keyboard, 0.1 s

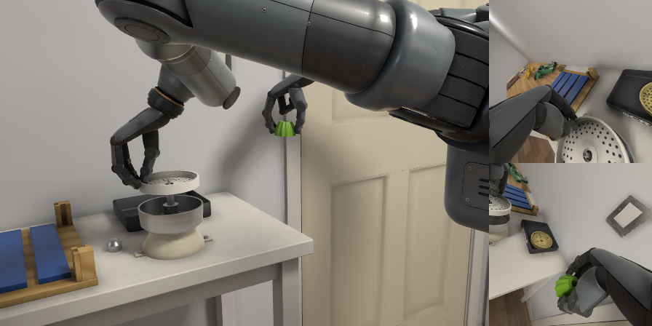R 89 157 1046, 0 100 0, -89 0 45, 42, tips 18 18 124, 26 76 125, 6 76 125, -14 43 56. L -197 207 806, 2 100 1, 100 -2 5, 0, tips 17 -42 123, 24 -54 124, 6 -53 125, -13 -48 120. Base. Camera 344, -1 22 97, 100 4 0

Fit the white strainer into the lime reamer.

R> x15 L> f2
